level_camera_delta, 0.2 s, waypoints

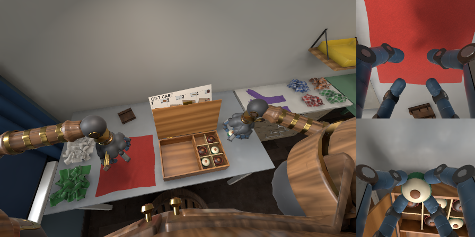R 329 752 403, -4 99 11, -57 7 -82, 44, tips 0 -32 179, 33 0 178, 0 32 179, -31 0 178. L -300 711 255, 0 100 0, -57 0 -82, 57, tips 0 38 179, 38 0 179, 0 -39 179, -39 0 179. Base. Camera 909, 0 83 56, 100 0 0

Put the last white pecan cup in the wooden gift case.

R390500490503500499485t500508496i488500495m500488495r511500496 L500500499500500500499t500500500i500500500m499499500r500500500 B500500500
